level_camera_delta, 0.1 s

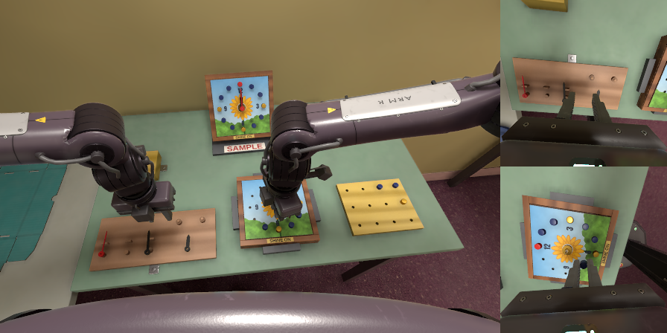R 68 567 249, 0 100 0, 31 0 -95, 13. L -216 551 226, 0 100 0, 99 0 10, 32. Base. Head 0 56. Camera 662, 0 83 56, 100 0 0

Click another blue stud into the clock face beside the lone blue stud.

R458508500500500500487 L499500500500500500500 B500500500 E500500
